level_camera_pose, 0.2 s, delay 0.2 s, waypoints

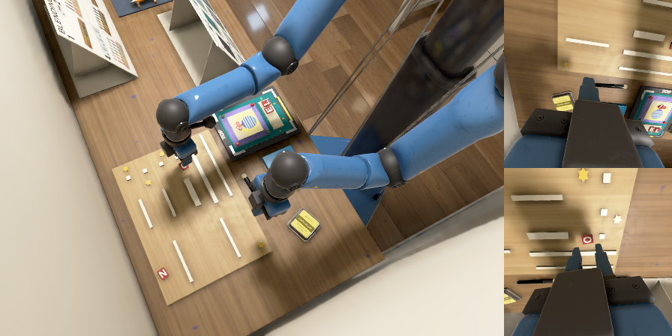R -132 954 430, -1 100 0, -61 0 80, 28. L 74 888 259, -19 98 -8, -42 0 91, 0. Base. Camera 1022, 6 92 39, 100 -6 0
R467739357499600500439500580028 L519722315481598492458500591000 B500500500

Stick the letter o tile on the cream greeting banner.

R466746356499600500440500580031 B499501500
